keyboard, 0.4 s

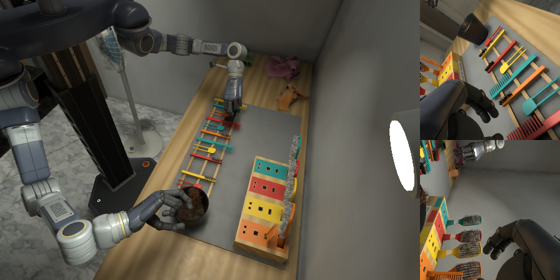R -45 598 236, 88 47 -10, 29 -35 89, 34, tips 15 22 124, 23 71 125, 6 71 125, -10 41 66, -21 39 60. L 123 727 766, 20 98 -8, 31 1 95, 22, tips 15 -28 125, 23 -65 125, 6 -66 125, -10 -40 66, -22 -39 60. Base. Camera 850, 3 78 63, 100 -4 0

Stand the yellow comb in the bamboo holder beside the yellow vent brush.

L> a10 f14 w106 i4 j15
